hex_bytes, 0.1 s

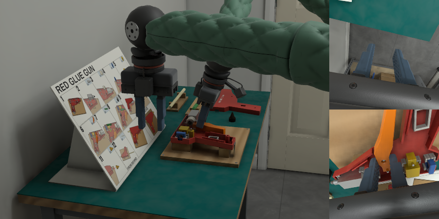R 93 520 1249, -26 96 8, -29 1 -96, 19. L -40 382 914, 0 100 0, 96 0 -28, 32. Base. Camera 594, -1 36 93, 100 3 0

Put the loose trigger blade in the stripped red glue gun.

805800813800800800E99800800800800800800B54800800800
